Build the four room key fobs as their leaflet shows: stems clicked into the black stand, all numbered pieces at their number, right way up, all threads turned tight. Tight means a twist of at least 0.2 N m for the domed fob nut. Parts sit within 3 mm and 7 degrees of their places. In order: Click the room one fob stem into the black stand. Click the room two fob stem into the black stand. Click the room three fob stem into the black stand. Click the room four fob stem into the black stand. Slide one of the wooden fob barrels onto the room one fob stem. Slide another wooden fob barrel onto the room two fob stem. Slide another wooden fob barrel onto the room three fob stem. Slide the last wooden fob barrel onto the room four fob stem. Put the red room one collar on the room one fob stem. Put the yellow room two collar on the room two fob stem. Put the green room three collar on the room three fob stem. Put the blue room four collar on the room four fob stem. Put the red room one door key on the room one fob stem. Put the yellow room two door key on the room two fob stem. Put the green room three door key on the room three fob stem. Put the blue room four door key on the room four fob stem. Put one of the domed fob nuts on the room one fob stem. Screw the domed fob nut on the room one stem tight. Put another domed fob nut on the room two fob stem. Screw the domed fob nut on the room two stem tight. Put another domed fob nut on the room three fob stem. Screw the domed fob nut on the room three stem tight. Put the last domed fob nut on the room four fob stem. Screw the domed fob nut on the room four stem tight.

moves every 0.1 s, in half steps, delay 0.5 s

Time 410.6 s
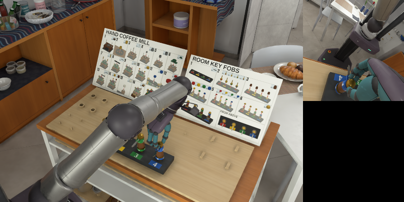C539 R506714449500600500416500446017t514530624i523562624m505562624r491540562l479539556e481640395

R498498500502642500500t505523492i499491497m501491496r500501498
R498498500502642500500t504521493i499492497m501492497l500501499
R498498500500642500500t504519494m500493497l500501499
R498498498500644500500t504518495i499494498r500501499
R498498498500644498500l500501499
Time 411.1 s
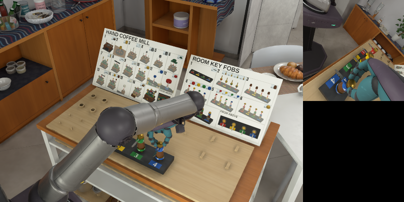C539 R505714449500600499409501542017t513530624i523562625m505562624r490540559l479540553e471630382

R498498498502628498500t505519494i498493498r500502499
R498498498502604498500
R498500498500586498500t505520493i498492497m500492497
R498500498500578498500t505522493i499490497m500491497
R498498498500572498500t505523492i499489496m500490496
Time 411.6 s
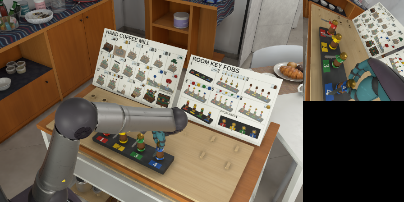C539 R505714449499600499491501600018t513529624i524562624m506563624r490541557l478541551e446617379

R498498498500564498500t505524491i498488496m500489495
R498498500500560498500t504523492e469496519
R498498500500558498500t504522492m500489496
R498498500500560500500m500490496e479498523
R498500498500564500500
